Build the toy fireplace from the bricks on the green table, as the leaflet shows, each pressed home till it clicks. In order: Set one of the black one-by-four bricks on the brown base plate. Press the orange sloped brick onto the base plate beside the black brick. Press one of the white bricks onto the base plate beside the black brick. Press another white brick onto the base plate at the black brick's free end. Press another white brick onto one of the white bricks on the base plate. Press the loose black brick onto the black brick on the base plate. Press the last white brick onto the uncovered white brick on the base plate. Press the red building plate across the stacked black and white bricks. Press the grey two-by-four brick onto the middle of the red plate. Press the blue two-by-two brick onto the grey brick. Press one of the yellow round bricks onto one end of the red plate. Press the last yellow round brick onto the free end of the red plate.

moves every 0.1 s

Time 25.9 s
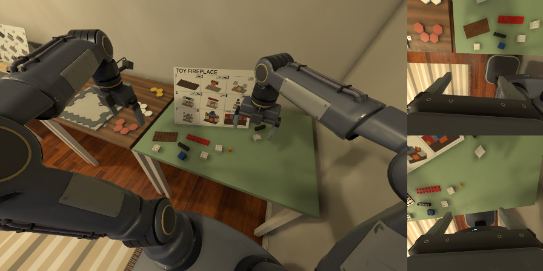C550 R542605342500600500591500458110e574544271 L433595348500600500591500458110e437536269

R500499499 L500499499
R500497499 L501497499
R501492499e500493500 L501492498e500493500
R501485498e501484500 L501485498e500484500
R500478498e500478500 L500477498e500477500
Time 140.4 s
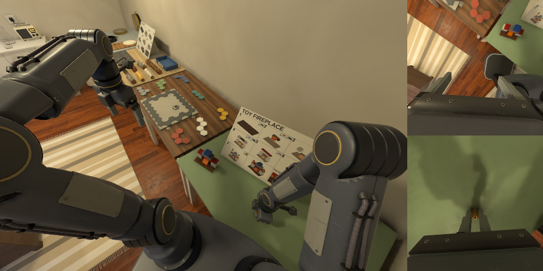C550 R560691295500600500476500403015e563554287 L433595348500600500591500458110e437536269

hold
hold
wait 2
R498489501
R494479506
R484477520e502486484
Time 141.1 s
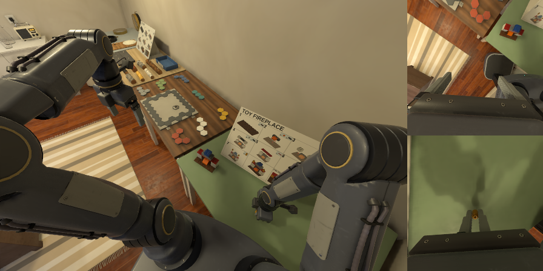C550 R559687297500600500476500403014e563551283 L433595348500600500591500458110e437536269

R474481534e496494494
R468485543e490501503
R466488544e487505507
R466488544e486508510
R466488544e485509512
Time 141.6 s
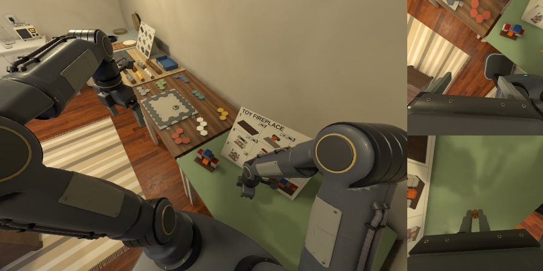C550 R543679317500600500476500403014e559551284 L433595348500600500591500458110e437536269

R465488545e484512514
R465489545e483514515
R465488545e482516516
R466488545e481518517
R468491543e481522518
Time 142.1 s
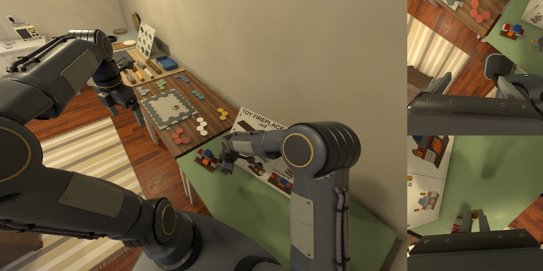C550 R525673341500600499476500403014e550559292 L433595348500600500591500458110e438536269

R470495541e481525518
R477502530e484523516
R486507517e489517511
R495506507e495509506
Re499503502
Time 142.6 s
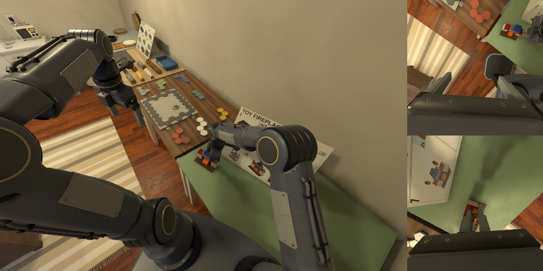C550 R514674354500600499477500403014e543568298 L433595347500600500591500458110e438536269

R501499499
hold
hold
hold
R501502500
R501504500
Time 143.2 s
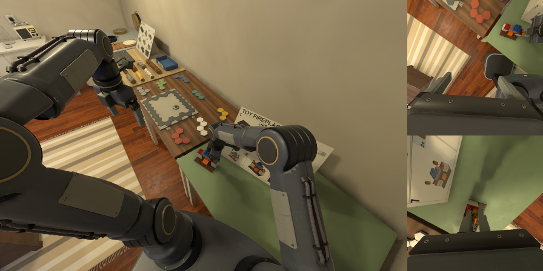C550 R515675354500600500476500403014e543568299 L433595347500600500591500458110e438536269

R501505500
R500504499
R500505499
R500506498
R501505499
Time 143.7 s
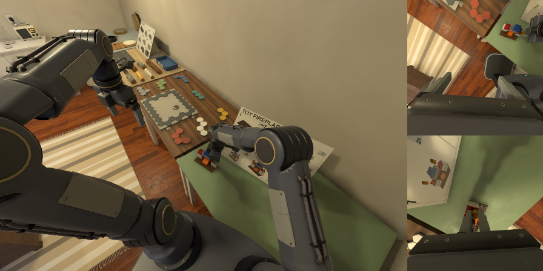C550 R514677355500600500476500403014e542570300 L433595348500600500591500458110e438536269

R501505498
R501506498
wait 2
R501501498
R501497498
R501496498
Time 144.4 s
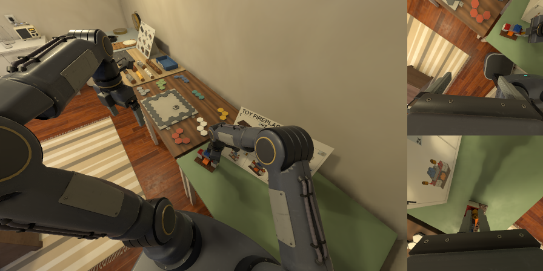C550 R515676355500600500476500403014e542570299 L433595348500600500591500458110e438536269

hold
hold
R500501499
R500503499
R501505499
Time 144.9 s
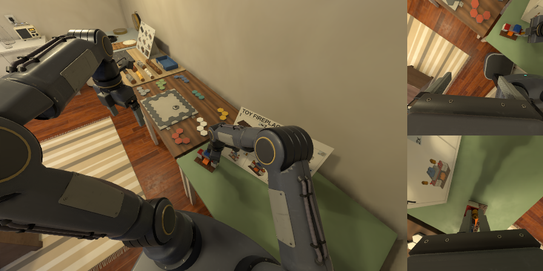C550 R515677355500600500476500403014e542570299 L433595347500600500591500458110e438536269

R501505499
hold
R501506499
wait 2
R501501499
R501497499
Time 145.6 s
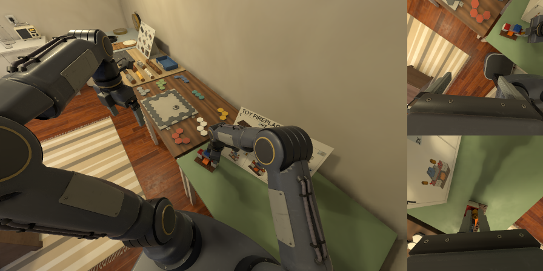C550 R515677355500600500476500403014e542570300 L433595348500600500591500458110e438536269

R501496499
R501496498
hold
R500501499
R500504499
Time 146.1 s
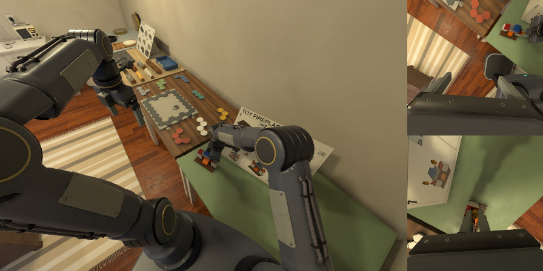C550 R515676355500600500476500403014e542569299 L433595347500600500591500458110e438536269

R501505499
R501504499
R501505499
R501506499
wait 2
R501501499
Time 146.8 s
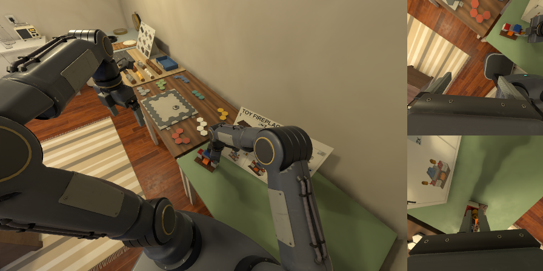C550 R515677355500600500476500403014e542570300 L433595348500600500591500458110e438536270

R501497499
R501496499
R501496498
hold
R500501499
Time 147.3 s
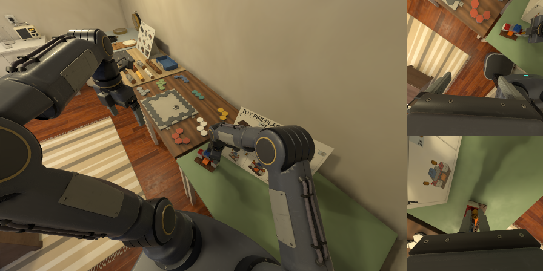C550 R515676355500600500476500403014e542569299 L433595347500600500591500458110e438536269

R500504499
R501506499
R501504499
R501504499
hold
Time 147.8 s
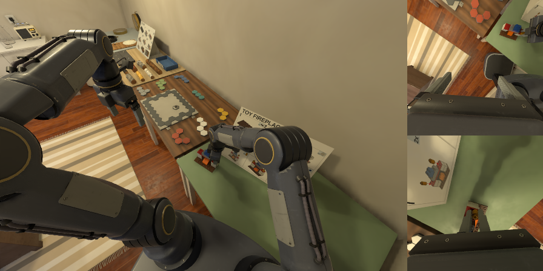C550 R515678355500600500476500403014e542570300 L433595348500600500591500458110e438536269

hold
R501501499
R501500499500500500512
hold
hold
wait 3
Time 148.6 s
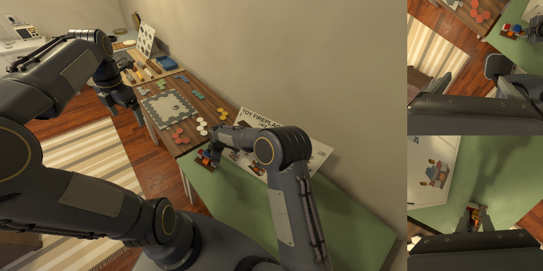C550 R515678355500600500476500403026e542570300 L433595347500600500591500458110e438536269

hold
hold
R500489499
R502477499500501500512
R509466501500502500500
R519460503500505500500e516481489
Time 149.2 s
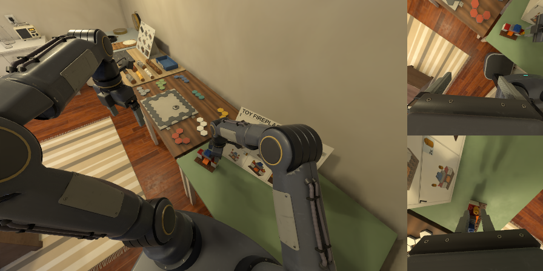C550 R517668355500600500475500403026e544566297 L433595347500600500591500458110e438536269

R529459506500508500500e521483489
R536461508500510500500e522485489
R539466508500511500500e520488491
R541465509500512500500e519489492
R541467509500512499500e518492493
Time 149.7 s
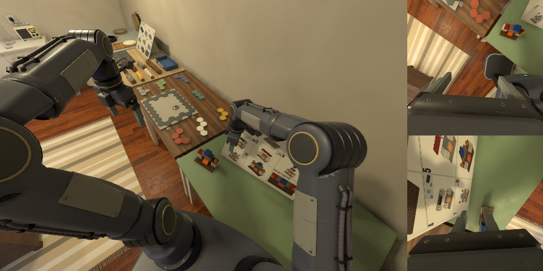C550 R536650360500600500457500410038e554558292 L433595347500600500591500458110e437536269

R542467509500512499500e517495494
R543467509500511500500
R542467509500511500500
R541467508500511500500
R541467508500512500500
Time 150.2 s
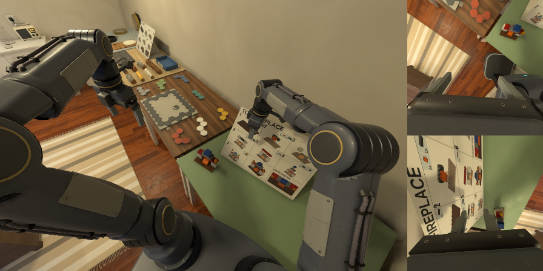C550 R557633365500600500440500420038e562556289 L433595347500600500591500458110e437536269

R542467509500512500500
R541468509500511500500
R541470509500511500500
R538473508500510499500
R528484505500507499500
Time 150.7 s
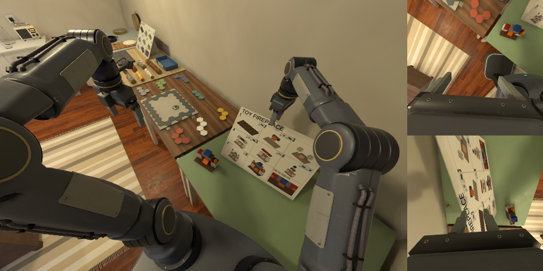C550 R577618371500600499425500433038e569561292 L433595347500600500591500458110e437536269

R519493503500504500500
R509499500500502500500
R503500499
hold
hold
hold
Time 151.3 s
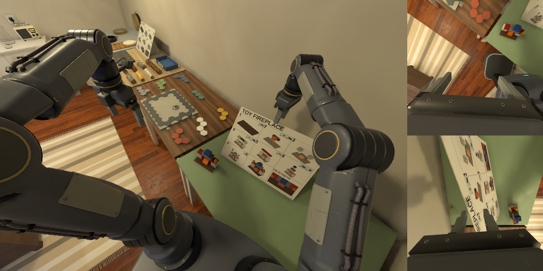C550 R580617371500600499424500435038e570563294 L433595347500600500591500458110e437536269

R501499498
R503499496 B501500502
R504499495500501500500 B502501504
R505500494 B502501505
R506500493500502500500 B502501506
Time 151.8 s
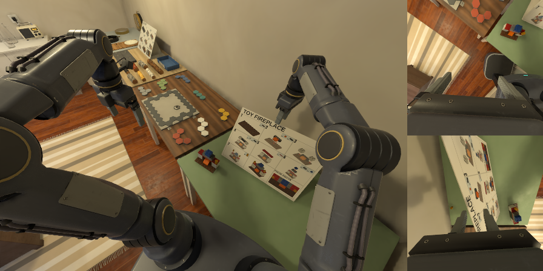C550 R582617370501600499423500436038e571562292 L433595347500600500591500458110e437536269

R507499490 B503501508
R509499489501502500500 B504501510
R510500488500502500500 B504501511
R511499486500503500500 B505502512
R511499484500503500500 B505502513
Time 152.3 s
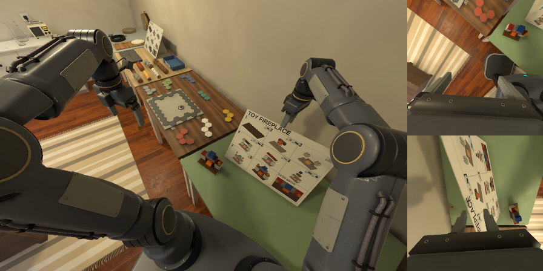C550 R586617364501600500420500440038e573557287 L433595347500600500591500458110e437536269

R512499484500503500500 B506502514
R514500483500503500500 B506502516
R515499480500503500500 B507503518
R514499480500503500500 B507503518
R515498478500504500500 B508503519
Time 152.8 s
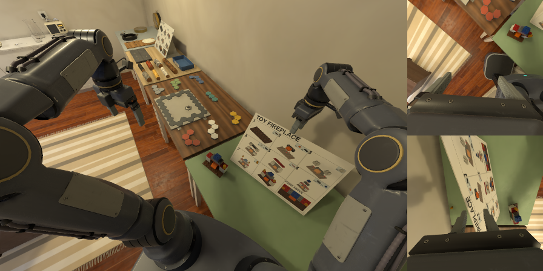C550 R594617356501600499417500444038e577552279 L433595347500600500591500458110e438536269

R516499477500504500500 B508503520
R516500476500504500500 B508503521
R516500475500505500500 B509503522
R517499473500505500500 B509503523
R517499472500505500500 B510503524
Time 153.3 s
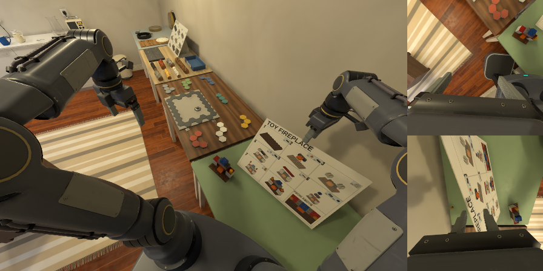C550 R602617343500600500413500451038e580546269 L433595347500600500591500458110e437536269

R516499472500505500500 B509504524
R516499471500505500500 B510504525
R516499470500505500500 B510504525
R516499469500505500500 B510503526
R516499468500505500500 B510504526
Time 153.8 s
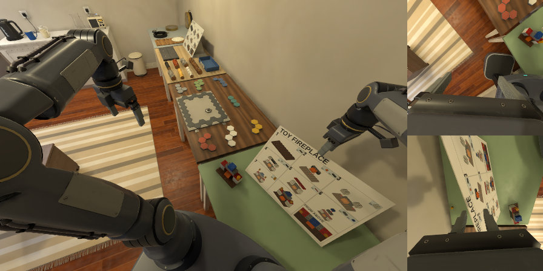C550 R610617329500600500409500459038e582541258 L433595348500600500591500458110e437536269

R515499467500505500500 B511504527
R514499468500505500500 B511504526
R514500469500505500500 B510504526
R513499467500505500500 B510504525
R512499466499506500500 B510504526
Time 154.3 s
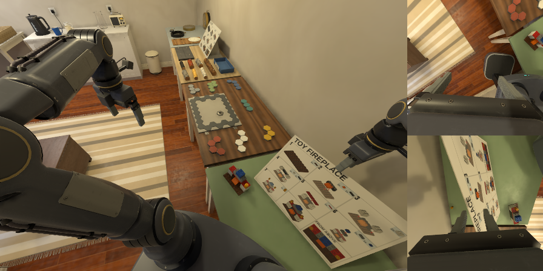C550 R617617314500600500406500467038e583538246 L433595348500600500591500458110e437536269

R511499467499506500500 B510503526
R511500468500505500500 B510503526
R510499467500505500500 B510504525
R510500468500505500500 B510504525
R508499469500504500500 B510504524
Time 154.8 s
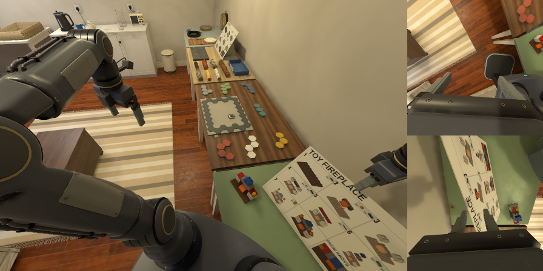C550 R623617297500600500403500477038e583537233 L433595348500600500591500458110e437536270

R508499470500504500500 B509503523
R507499470500505500500 B509503522
R506500471500505500500 B508503522
R506500471500504500500 B509503521
R505499474499504500500 B508503520
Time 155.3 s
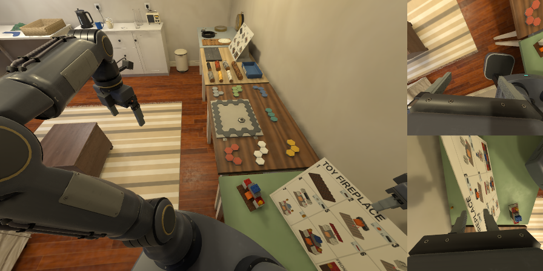C550 R627617282500600500401500484038e582536222 L433595348500600500591500458110e437536270

R504499475500504500500 B508503519
R504500476500503500500 B507503518
R503499477500503500500 B507502517
R503499479500503500500 B506502516
R502500480500503500500 B506502515
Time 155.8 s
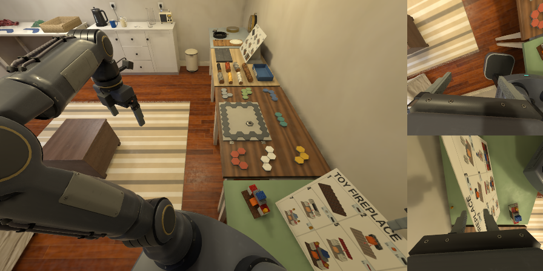C550 R629617272500600500401500490038e580537214 L433595348500600500591500458110e437536270

R502500482500503500500 B505502513
R501499484 B505502512
R501499486500502500500 B504502511
R501499487500502500500 B504501510
R501500489499502500500 B503501508
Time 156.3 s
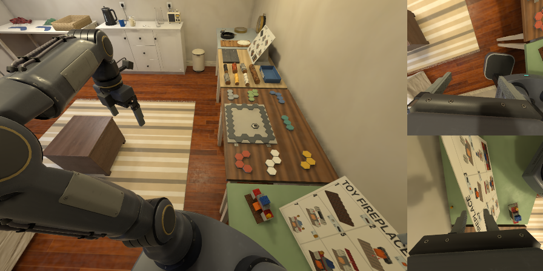C550 R630617264500600500400500494038e579538208 L433595348500600500591500458110e437536270

R501500490 B503501507
R501500493500501500500 B502501505
R500499495 B501500503
B500500502
hold
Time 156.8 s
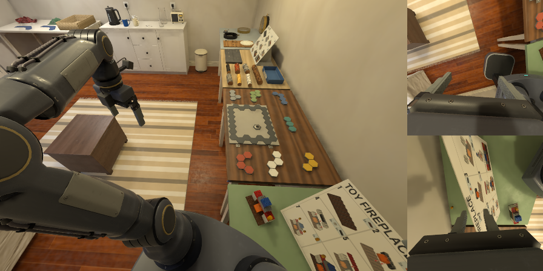C550 R630617261500600500400500495038e578538207 L433595348500600500591500458110e437536270

R499500499
hold
hold
R509499506500501500540
R519499515500501500540
R529499524500502500540
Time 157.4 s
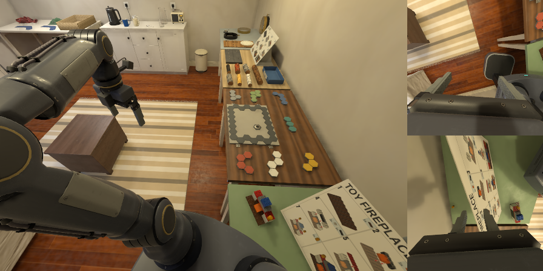C550 R634617264500600499400500496042e579537212 L433594348500600500591500458110e437536270

R536498529500503500538
R539499532501503500500
R540502532501503500500
R537512530501503499500
R533523526500503499500
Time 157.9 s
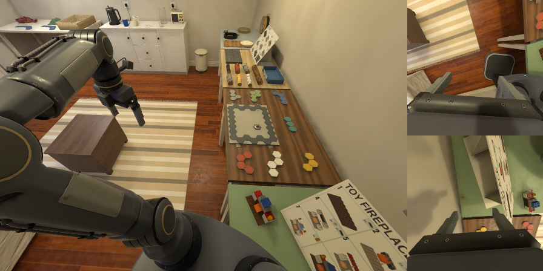C550 R653618280500600500400500501080e589539240 L433595348500600500591500458110e437536270

R524536519
R515544512501502500500
R508549506
R505551503
R504551502
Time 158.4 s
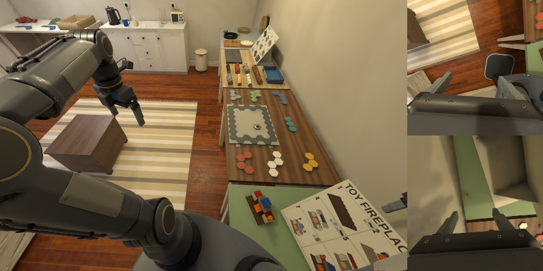C550 R661641287499600500400499504080e599548254 L433595348500600500591500458110e437536269

R504551501
R504551500
R504550499
R504550499
R504547499
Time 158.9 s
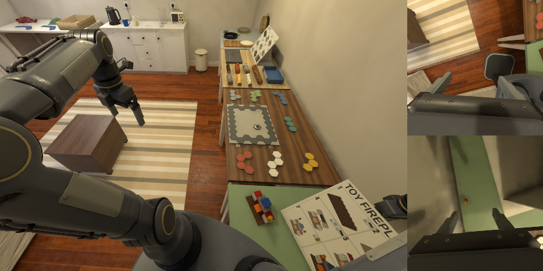C550 R663668287499600500400499504080e608559263 L433595348500600500591500458110e437536269

R503538499
R502525499
R500513500
R500504499
hold
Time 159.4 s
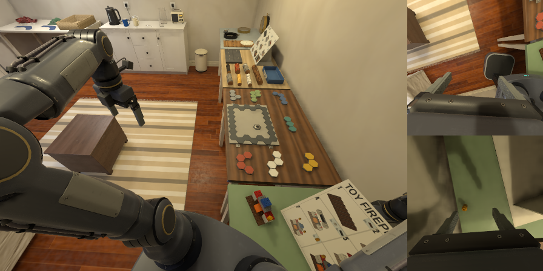C550 R664680287499600500400499504080e613566266 L433595348500600500591500458110e437536269

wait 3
R499499500
hold
hold
R499499499
hold
hold
R502510499
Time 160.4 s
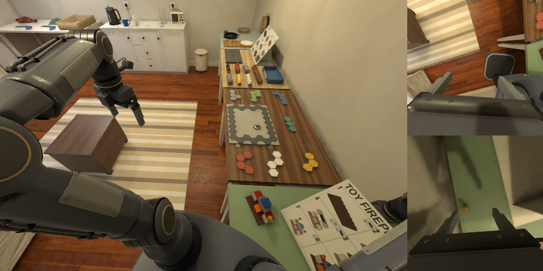C550 R664680287500600500400500504080e613566266 L433595348500600500591500458110e437536269

R504520498
R503525498
R502522499500500499460
R500514499500500499460
R499506499500500500460
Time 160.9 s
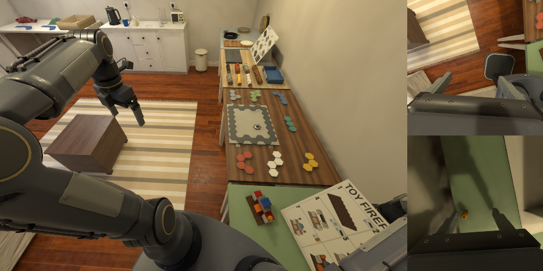C550 R666690287500600500400500504080e616573269 L433595348500600500591500458110e437536269

hold
R499499500500500500460
R499499500500500500460
R499499499500500500460
R500499499500500500460
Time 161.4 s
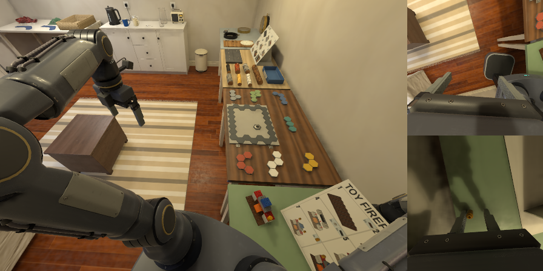C550 R665691287500600500400500504039e617573269 L433595348500600500591500458110e437536269

R500499499
hold
hold
hold
R499488499
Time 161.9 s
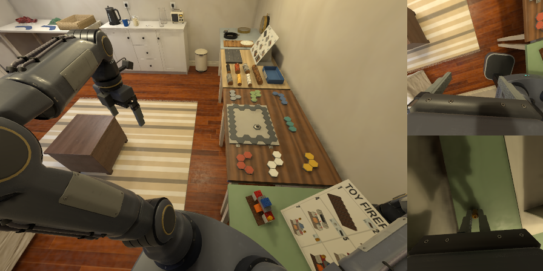C550 R665690287500600500400500504014e617573269 L433595348500600500591500458110e437536269

R499475499
R499459500
R499450501
R498444502500499500500
R496443503500498500500e481472484
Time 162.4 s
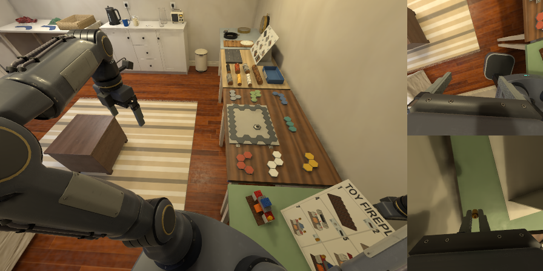C550 R665667287500600500400500503014e609561264 L433595348500600500591500458110e437536269

R494443504500496500500
R492444507500494500500
R489445511500492500500
R484449516500492501500
R476460523500492501500
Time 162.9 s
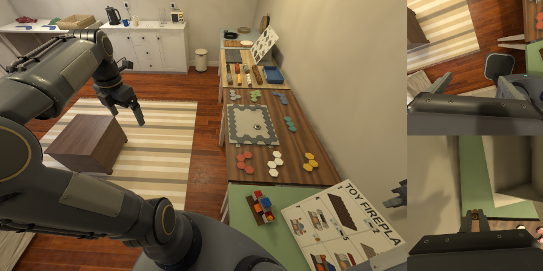C550 R659640293500600501400500492014e599549257 L433594348500600500591500458110e437536269

R469471531500492500500
R463486536499492500500
R460495539500492500500
R458500539500492500500
R456500536500493500500
